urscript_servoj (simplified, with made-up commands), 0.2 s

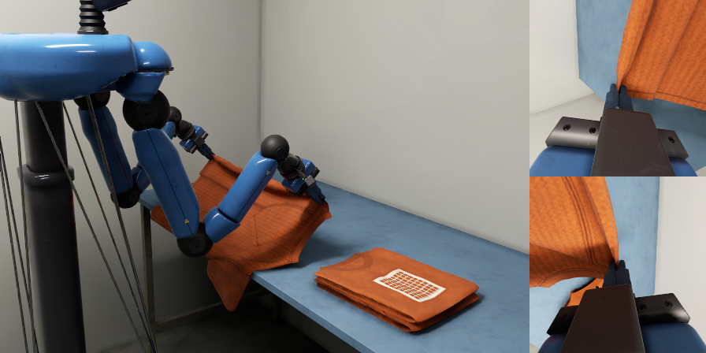R joints 22 12 133 15 -102 -103, 538 -335 979, 70 0 -72, 72 0 70, 5. L joints 15 11 135 11 -102 -99, 539 300 979, 70 0 -72, -72 0 -70, 5. Torso joints 584. Base. Camera -428 -1452 1435, 55 79 -26, 82 -57 1
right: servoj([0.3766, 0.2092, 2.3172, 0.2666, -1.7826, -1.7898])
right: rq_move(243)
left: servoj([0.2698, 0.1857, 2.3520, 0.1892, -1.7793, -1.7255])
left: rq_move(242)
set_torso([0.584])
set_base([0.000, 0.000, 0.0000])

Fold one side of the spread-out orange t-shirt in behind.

right: servoj([0.3771, 0.2083, 2.3187, 0.2665, -1.7819, -1.7899])
right: rq_move(244)
left: servoj([0.2702, 0.1848, 2.3536, 0.1887, -1.7785, -1.7257])
left: rq_move(238)
set_base([0.033, 0.000, -0.0001])
